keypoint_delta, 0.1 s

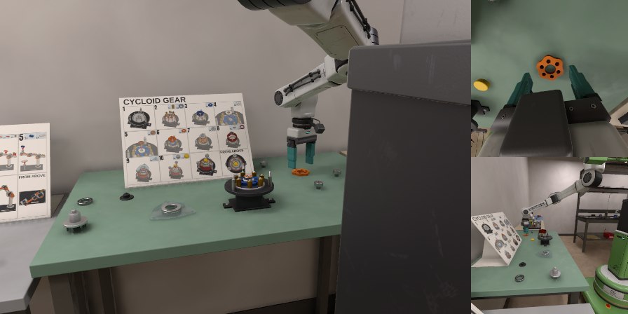R 218 348 1138, 0 100 -1, 80 1 61, 76. Base. Camera 389, 0 28 96, 100 1 0

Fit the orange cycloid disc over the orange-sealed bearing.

R501501502502500502502499502 B500500500
